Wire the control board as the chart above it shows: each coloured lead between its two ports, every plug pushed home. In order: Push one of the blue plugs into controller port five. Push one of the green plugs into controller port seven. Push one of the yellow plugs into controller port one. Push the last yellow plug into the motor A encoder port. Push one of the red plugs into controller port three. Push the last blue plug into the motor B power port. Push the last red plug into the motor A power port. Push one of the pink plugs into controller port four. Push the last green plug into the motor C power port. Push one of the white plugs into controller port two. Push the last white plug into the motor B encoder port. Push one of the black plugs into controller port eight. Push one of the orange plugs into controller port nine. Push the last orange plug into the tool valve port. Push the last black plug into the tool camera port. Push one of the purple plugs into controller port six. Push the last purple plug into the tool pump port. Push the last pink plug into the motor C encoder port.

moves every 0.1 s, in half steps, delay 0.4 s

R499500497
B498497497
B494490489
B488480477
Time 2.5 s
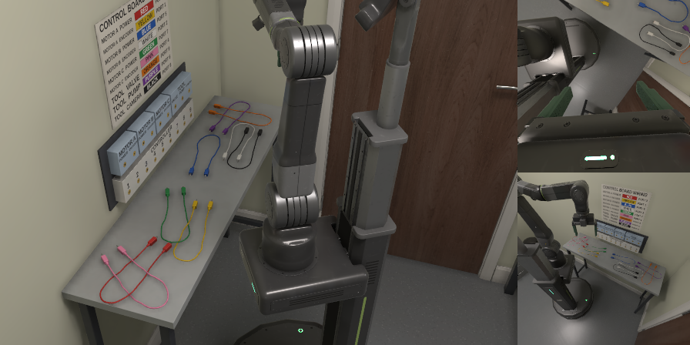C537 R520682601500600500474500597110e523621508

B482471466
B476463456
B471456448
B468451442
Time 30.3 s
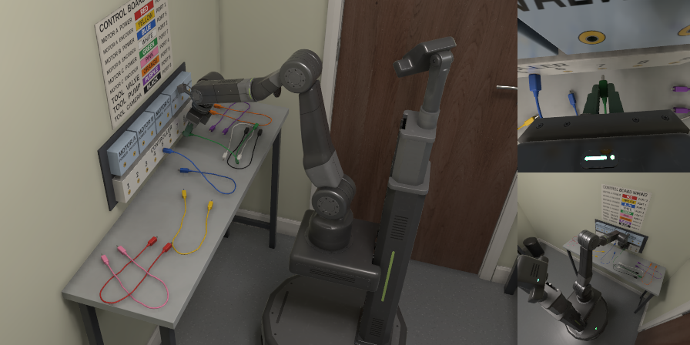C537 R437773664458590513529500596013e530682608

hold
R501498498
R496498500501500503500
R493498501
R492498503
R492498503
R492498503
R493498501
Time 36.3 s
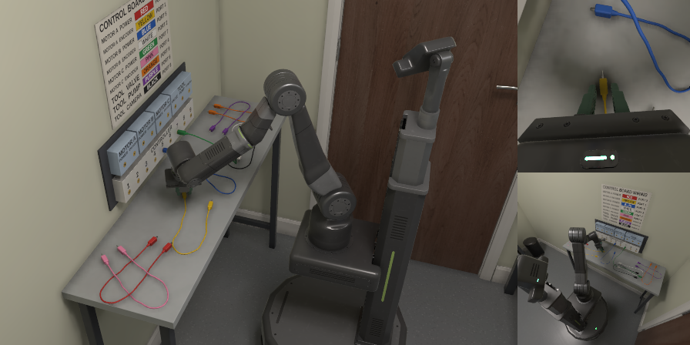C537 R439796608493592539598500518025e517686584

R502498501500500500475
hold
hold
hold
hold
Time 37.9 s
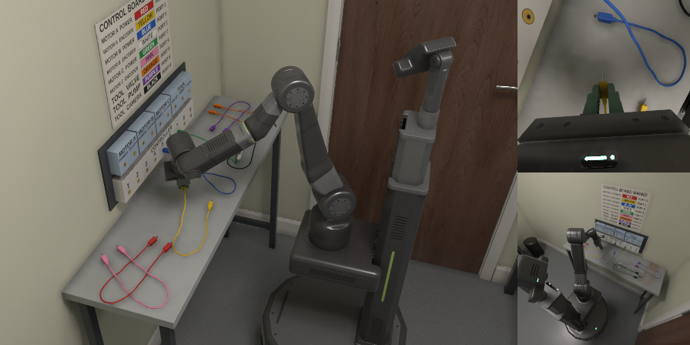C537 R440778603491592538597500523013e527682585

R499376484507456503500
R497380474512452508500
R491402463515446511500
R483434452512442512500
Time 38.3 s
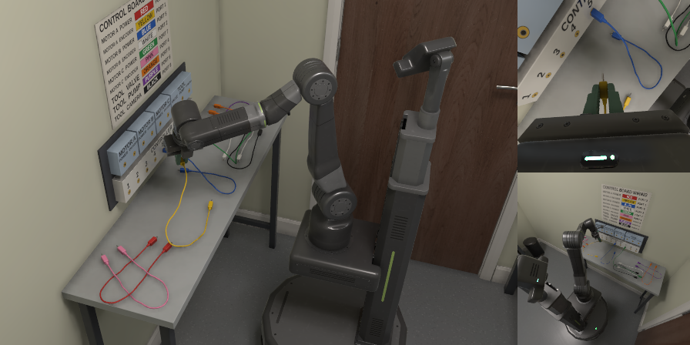C537 R440750600480592535588501548013e541678588

R470502442504444506500
R458564434497450496500
R451598439495462491500
R451606450494472488500
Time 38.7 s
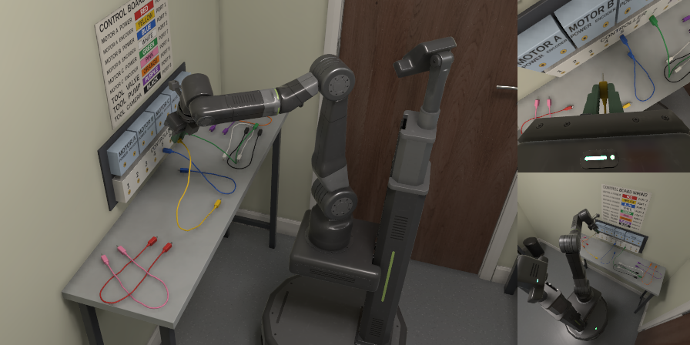C537 R438730592461586531562500578013e551677590

R448610464493480488500
R444610478494486488500
R443598495497494492500
R444582507497498496500
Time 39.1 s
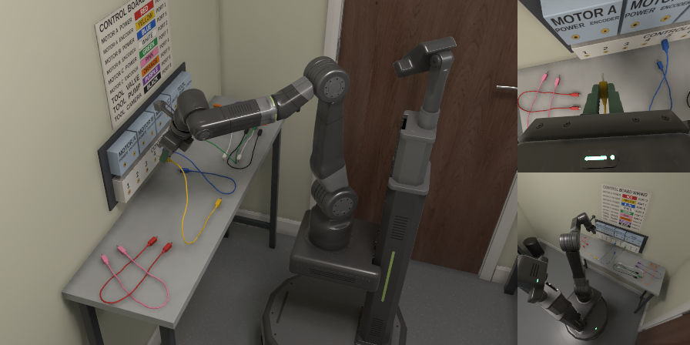C537 R428747579458589517536499593013e542678586

R450556512
R460534514
R478512509
R494502504
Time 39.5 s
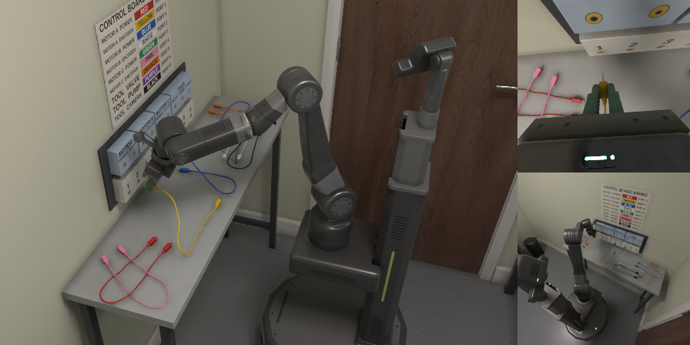C537 R416768576463592512530500595013e524684581

hold
hold
hold
hold
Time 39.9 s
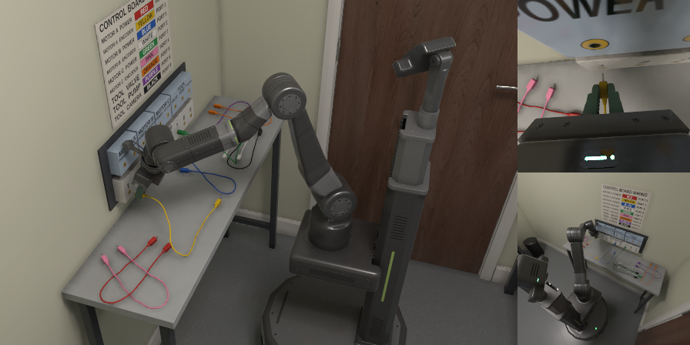C537 R410773578463592511530500595013e518687580

hold
hold
R500498504
R497498507
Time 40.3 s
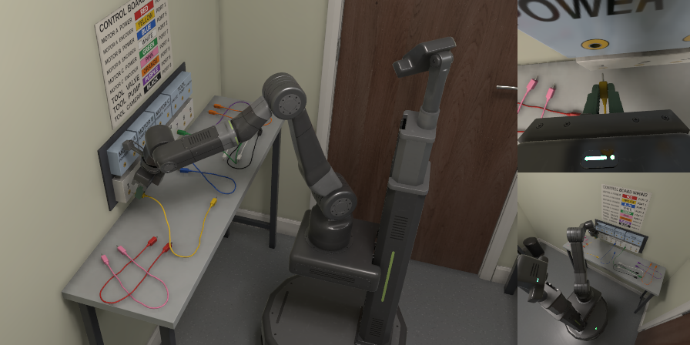C537 R410773578463592511530500595013e518687580

R492498507
R491498505
R492498503
R492498503
R491498505
R491496505
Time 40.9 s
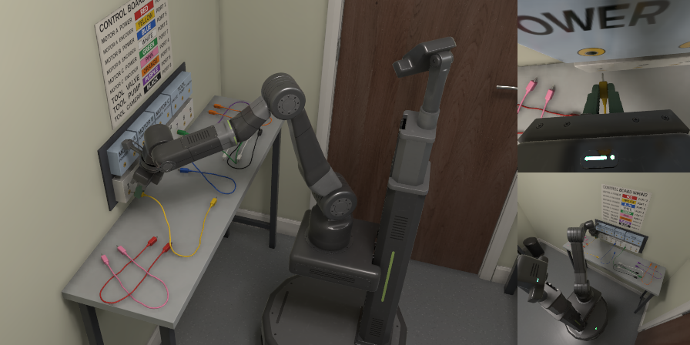C537 R408773579463592511530500595013e516687581

R491496505
R491496505
R488496506501500503500
R488496506
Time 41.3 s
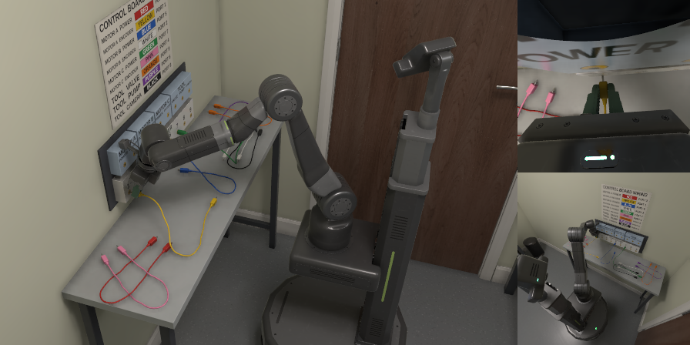C537 R406773580463592511530500596013e514688581

R494496504
R501496503
R504496502
hold
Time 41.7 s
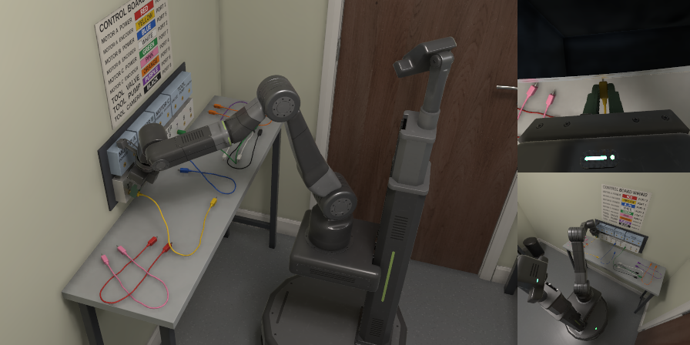C537 R405773580464592511530500595013e513689580

hold
R504496502502500501514
R504496502502500501512
hold
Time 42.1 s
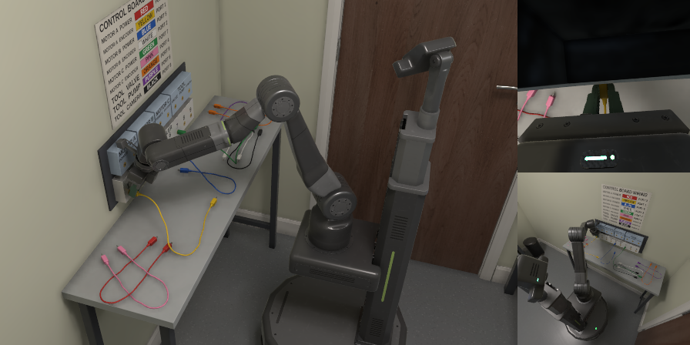C537 R405773580463592511530500596013e513688581

hold
hold
hold
R505488498
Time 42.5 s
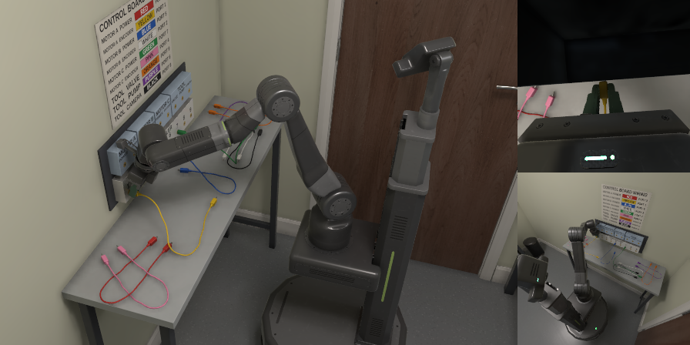C537 R405773580463592512529500596013e514688580

R518462495500502500500
R537442496498512499500
R564444501498532499500
R581460507498552499500
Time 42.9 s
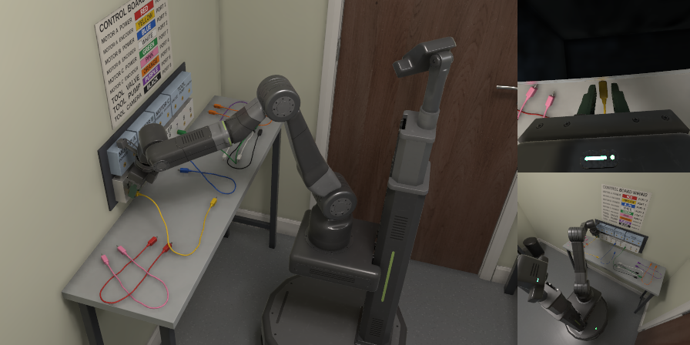C537 R405772580462592512530499596025e514688580

R584484513499562497500
R581502516499566497500
R576510516499568497500
R576512516499568497500
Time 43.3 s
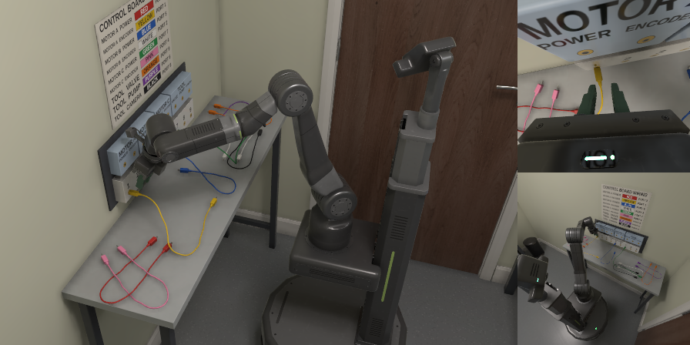C537 R417762580466592519550501587025e525683581

R576514516499566497500
R576516516498566499500
R576518518498566499500
R576520518498566499500
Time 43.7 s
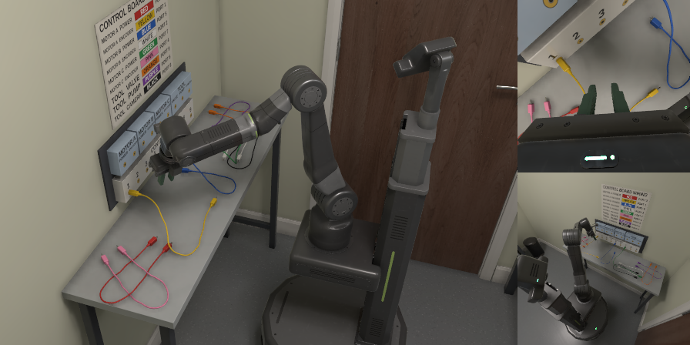C537 R434763583481593532586500552025e531681582

R576528521496566498500
R572542525496560498500
R558562527498546499500
R539572525500530500500
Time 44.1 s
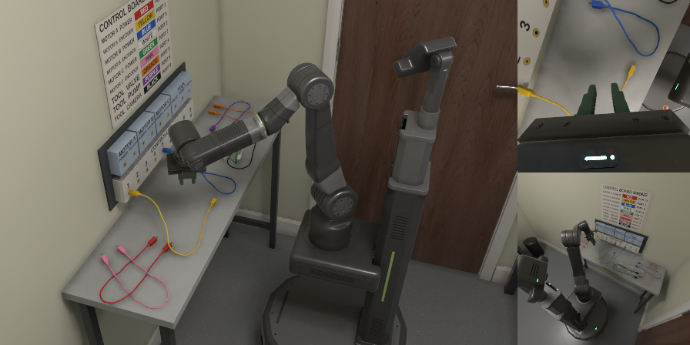C537 R450767587498593536600500505025e536680583

R520564523500514500500
R510546516
R504522506
hold
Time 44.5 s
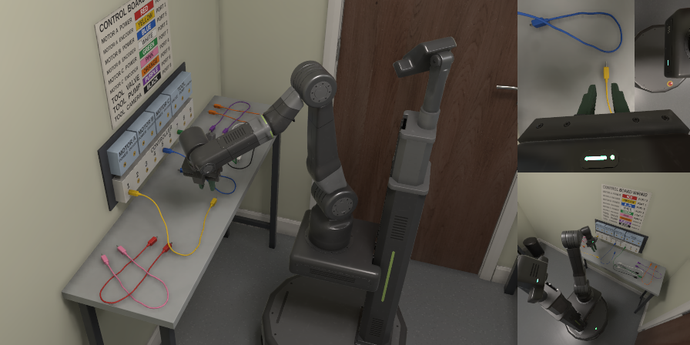C537 R463780593511594533595500469025e536680584

hold
R502498501
R502508505
R503532512500498500500
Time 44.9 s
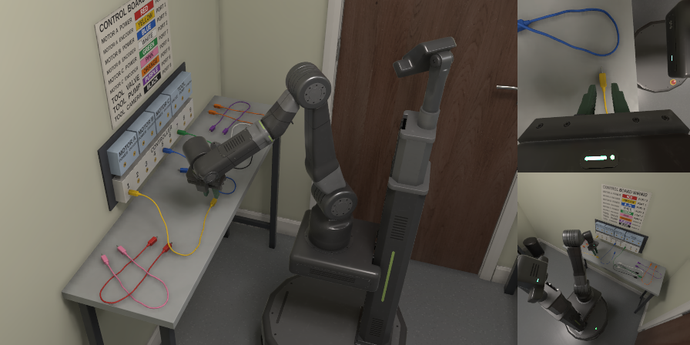C537 R464786594511594533595500468025e534680584

R503548517
R503546517
R505536513
R503518508
hold
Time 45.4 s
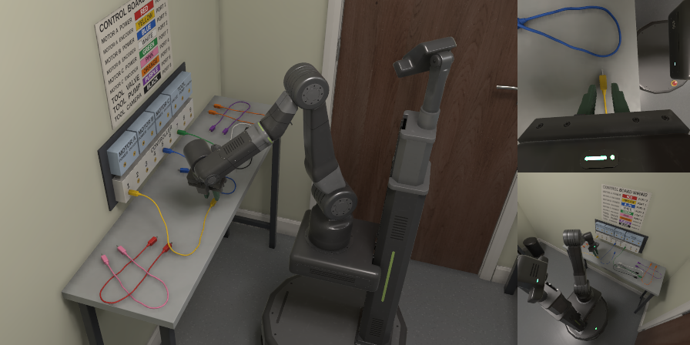C537 R464790596511594533595500469025e532681584

hold
R503498499500500500475
hold
R502500501
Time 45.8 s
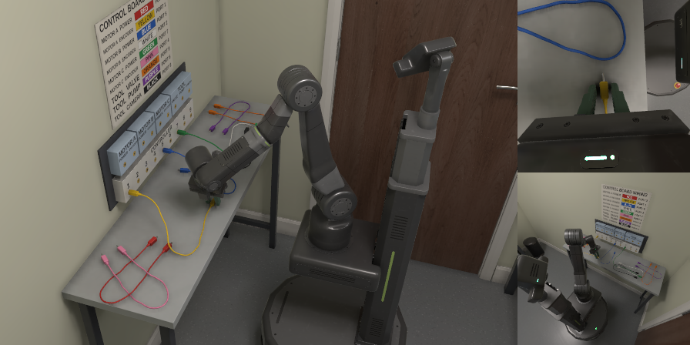C537 R464797598511594533595500469025e528682583

hold
hold
hold
hold
hold
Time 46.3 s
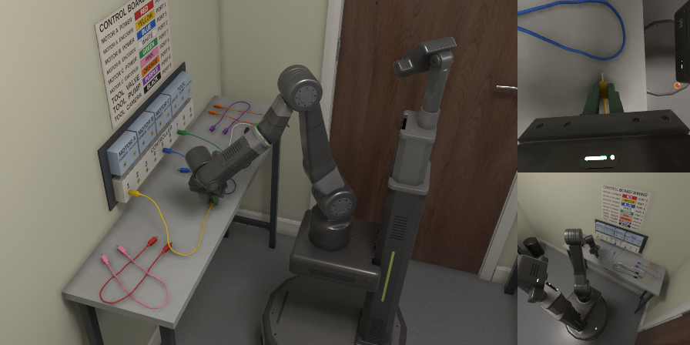C537 R464797598511594533595500469013e528682583

R499470493
R494438484
R490406475500496500500
R482392472500488500500
R469392477500468500500
R457404484500448500500
R449420491500438500500
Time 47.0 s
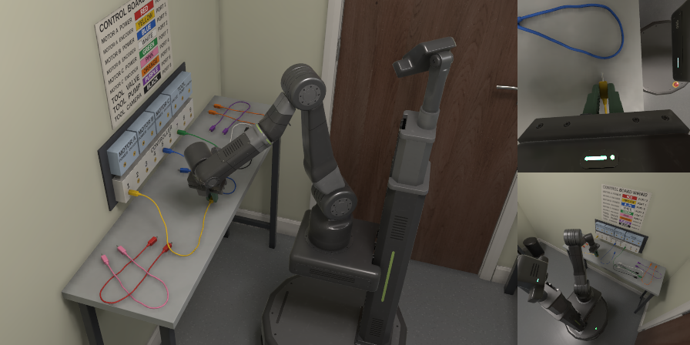C537 R463788596511594533595500469013e534680584

R449432496500434500500
R450440498500434500500
R451444497500434500500
R451444497499434502500
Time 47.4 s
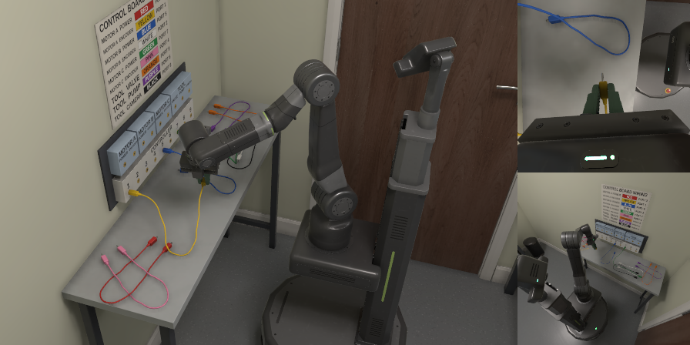C537 R456766591501594534600500497013e540679586

R451444497499434502500
R450446498500434500500
R447450499500434500500
R443458499500434500500
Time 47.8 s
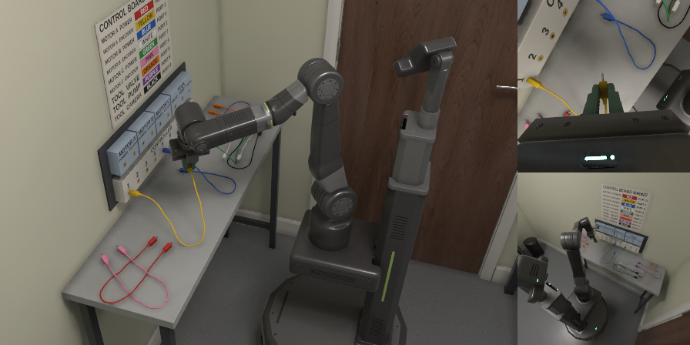C537 R445753590485594530589499546013e542678587

R439468502499438502500
R436504509499454502500
R435538516500474500500
R442544515
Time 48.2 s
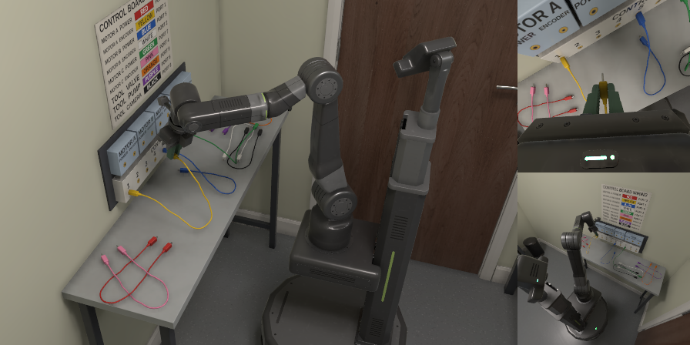C537 R435743589473594521561500579013e541678587

R456530513502496501500
R479512508
R496502505499500502500
hold
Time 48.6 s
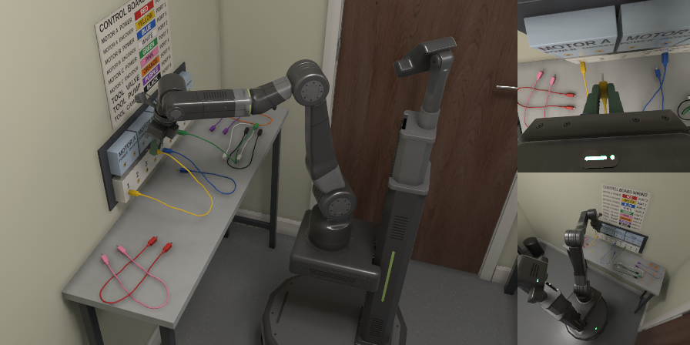C537 R419744592468594510530500595013e528682587

hold
hold
hold
R503498499
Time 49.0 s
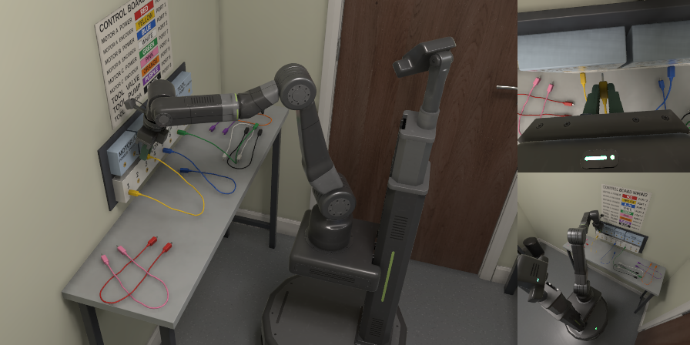C537 R414747593467594510529500596013e525683587

hold
R503498499
hold
hold
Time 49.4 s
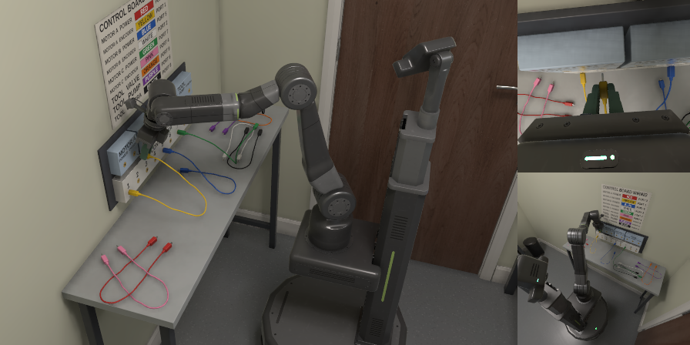C537 R414747593467594510529500596013e525683587

hold
hold
hold
R499498502
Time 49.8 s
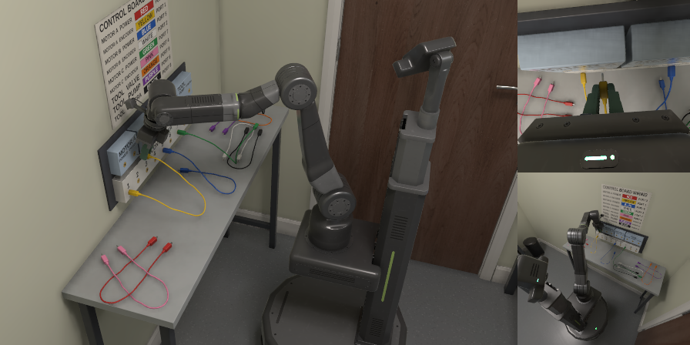C537 R414747593467594510529500596013e525683587

R496498505501502498500
R493498506
R493500506
R493500506
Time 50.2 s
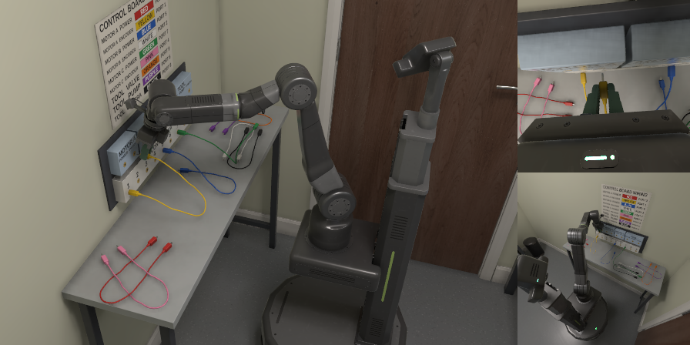C537 R414747593467594510529500596013e525683587

R492498503
R492498503
R491498505
R488498506
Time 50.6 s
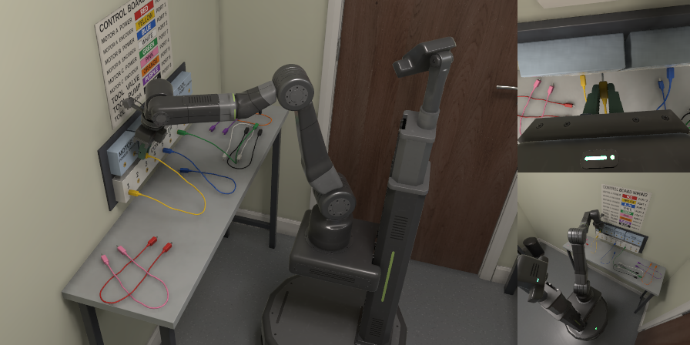C537 R412747594468594510530500595013e523684587

R488498506
R488498506
R487498505
R494498504
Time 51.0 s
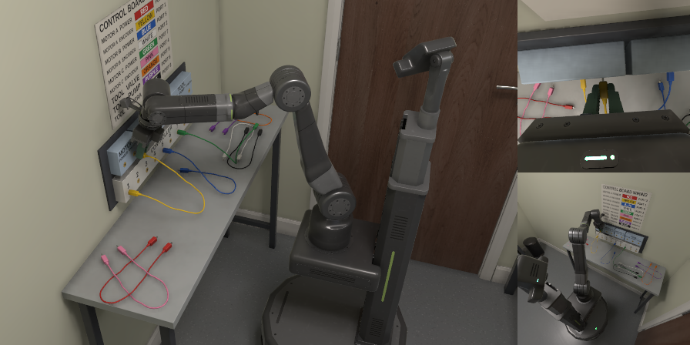C537 R411747594469594510530500595013e521685587

R502498501
hold
hold
R502498501499500502515
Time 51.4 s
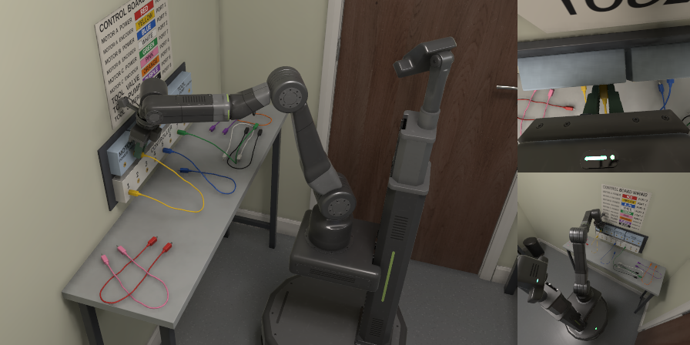C537 R409747595469595510530500595013e519685587

R502498501499500502512
hold
hold
hold
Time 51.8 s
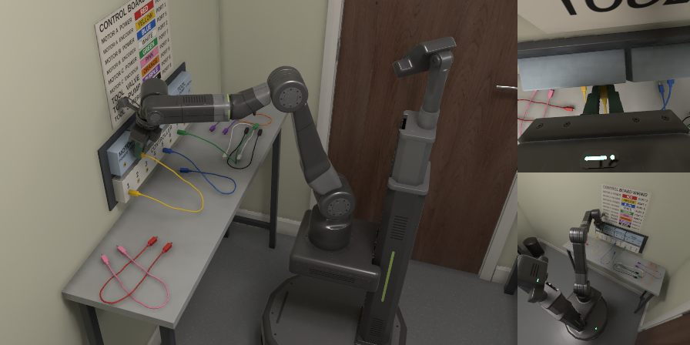C537 R409747595468594510530500595013e520685587

hold
R507488499
R519458493
R526444477500512500500
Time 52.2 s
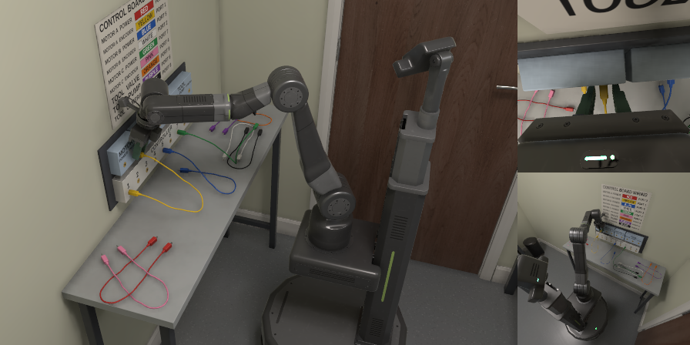C537 R409747595468594510530500595025e520685587

R532462447500538500500
R529496421500558500500
R526526413500566500500
R522544415500570500500
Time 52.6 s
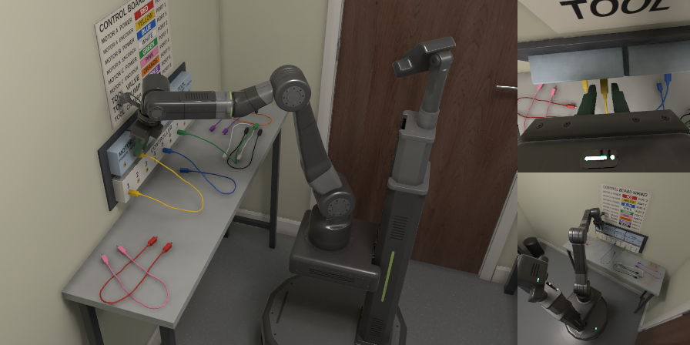C537 R412740592468594511534500594025e523684586

R521552419500570500500
R521556419500570500500
R522558420498570499500
R522560422498568499500
